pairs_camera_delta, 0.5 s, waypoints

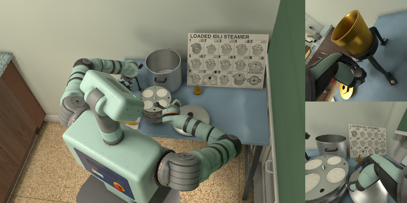R 86 23 1571, -32 15 94, 72 -60 34, 29, tips 13 11 104, 13 68 106, 5 37 62. L -140 -82 1816, 27 65 71, 85 19 -50, 26, tips 12 -21 104, 17 -59 105, 3 -59 105. Base. Camera 1412, -12 -61 -78

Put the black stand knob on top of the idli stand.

R: position x=+0 y=+0 z=+0 grip=-1 thumb thumb_x=+0 thumb_y=+0 thumb_z=+0 index index_x=+0 index_y=+0 index_z=+0 middle middle_x=+0 middle_y=+0 middle_z=+0 | L: position x=+37 y=-38 z=-129 rotation rx=+4.0 ry=+21.5 rz=+27.3 grip=-15 thumb thumb_x=+2 thumb_y=-22 thumb_z=-7 index index_x=-1 index_y=+16 index_z=-5 middle middle_x=+1 middle_y=+8 middle_z=-2 | base forward=+0 left=+0 turn_left=+0.0
